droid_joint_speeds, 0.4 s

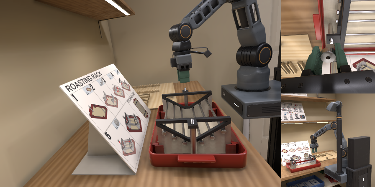R joints -28 12 110 0 58 -158, 419 189 167, 0 0 -100, -11 99 0, 29. Torso joints 519. Base. Camera 486 909 332, 17 -95 -28, -98 -13 -14

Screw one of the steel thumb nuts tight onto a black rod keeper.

[-0.04, 0.04, 0.06, 0.01, -0.11, -0.15, 1.00, 0.000, 0.000, 0.000, 0.000]
